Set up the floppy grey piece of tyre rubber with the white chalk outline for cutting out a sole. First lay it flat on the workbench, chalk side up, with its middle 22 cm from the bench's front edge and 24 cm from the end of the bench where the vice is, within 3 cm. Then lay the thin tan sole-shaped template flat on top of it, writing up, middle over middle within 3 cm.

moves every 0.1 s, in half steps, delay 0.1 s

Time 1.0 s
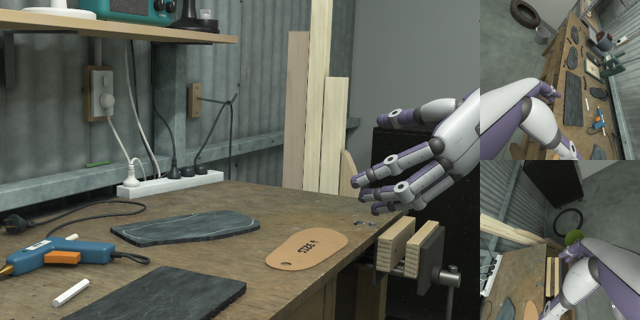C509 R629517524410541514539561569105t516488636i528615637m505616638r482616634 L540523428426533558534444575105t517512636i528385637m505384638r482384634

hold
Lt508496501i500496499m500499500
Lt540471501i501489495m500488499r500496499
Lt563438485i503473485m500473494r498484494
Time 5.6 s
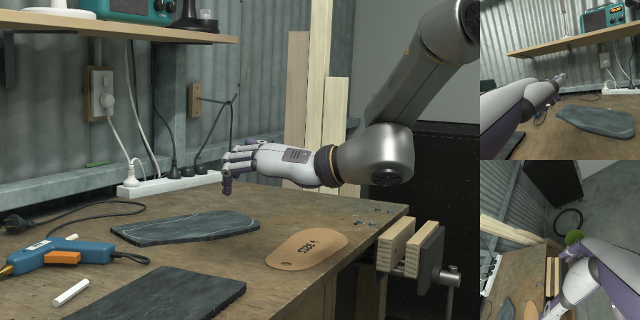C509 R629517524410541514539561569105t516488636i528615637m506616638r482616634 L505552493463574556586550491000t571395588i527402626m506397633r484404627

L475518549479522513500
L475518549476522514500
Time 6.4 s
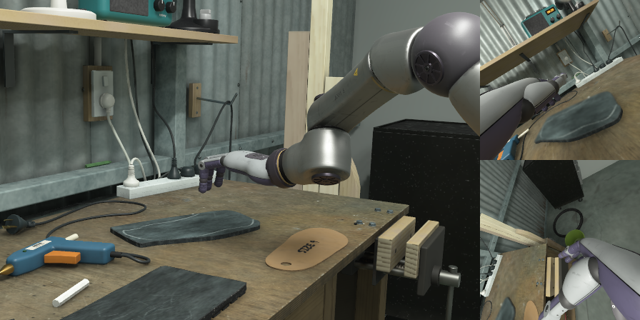C509 R629517524410541514539561569105t516488636i528615637m505616638r482616634 L494562514463584540564554446000t571395588i527402626m505397633r484404627

L478536542
L488522524
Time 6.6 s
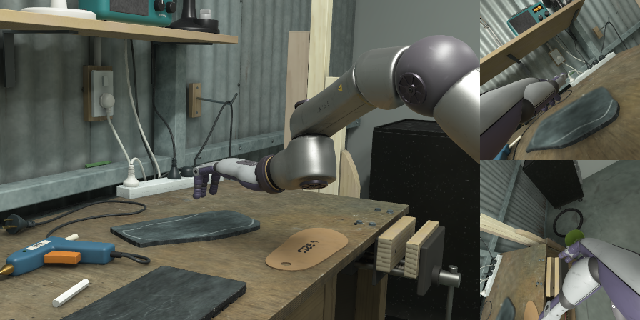C509 R629517524410541514539561569105t516488636i528615637m505616638r482616634 L491567520462585537560553440000t571395588i527402626m505397633r484404627

L494510511500500500500
hold
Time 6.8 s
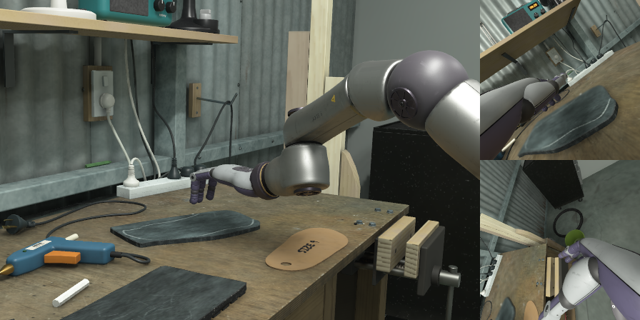C509 R629517524410541514539561569105t516488636i528615637m505616638r482616634 L490570523462585537560553440000t571395588i527402626m505397633r484404627

L500500500
hold
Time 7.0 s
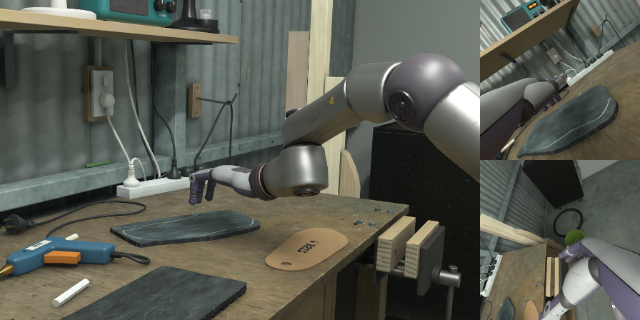C509 R629517524410541514539561569105t516488636i528615637m505616638r482616634 L490570524462585537560553440000t571395588i527402626m505397633r484404627

L499510502
L497526503
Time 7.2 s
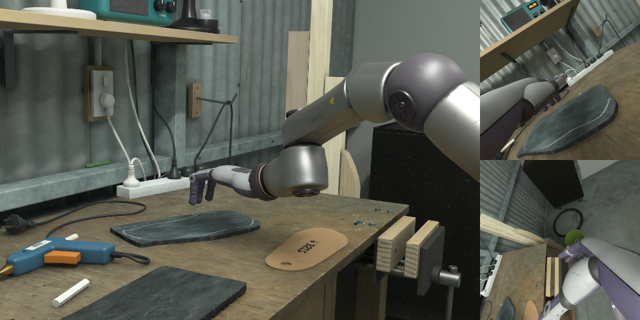C509 R629517524410541514539561569105t516488636i528615637m505616638r482616634 L490570523462585537560553440000t571395588i527402626m505397633r484404627

L497538503
L497542503
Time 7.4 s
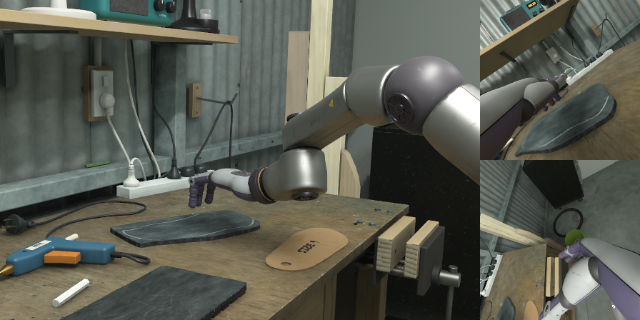C509 R629517524410541514539561569105t516488636i528615637m505616638r482616634 L489573524462585537560553440000t571395588i527402626m505397633r484404627

L496544505
L498544506
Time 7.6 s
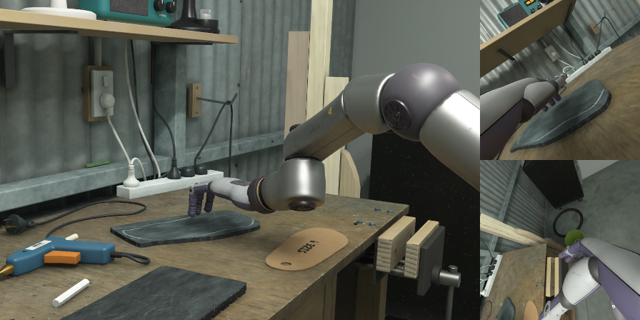C509 R629517524410541514539561569105t516488636i528615637m506616638r482616634 L489577524462585537560553440000t571395588i527402626m506397633r484404627

L513530516
L536522532500500500500
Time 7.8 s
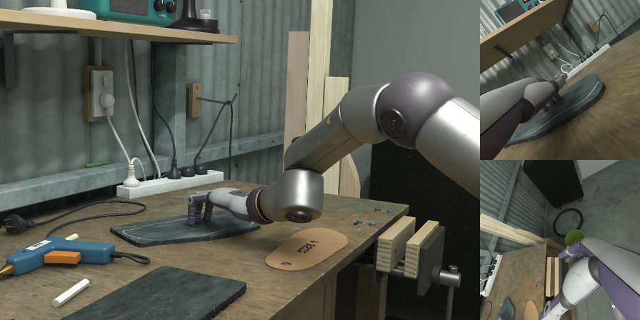C509 R629517524410541514539561569105t516488636i528615637m506616638r482616634 L489581525462585538560553440000t571395588i527402626m506397632r484404627

L557520547
L570518556m500503502
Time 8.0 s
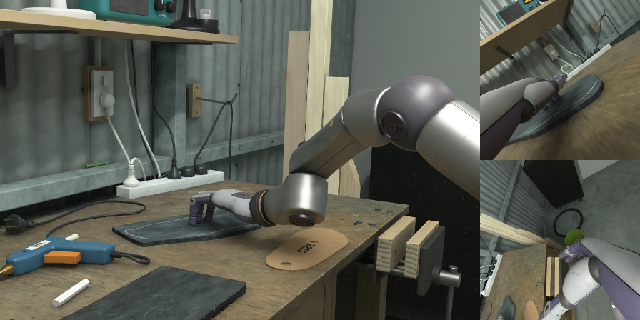C509 R629517524410541514539561569105t516488636i528615637m505616638r482616634 L491582527460584538560555442000t571395588i527402626m506395632r484402627

L572516557r500504500
L572516557m500505502r500505500
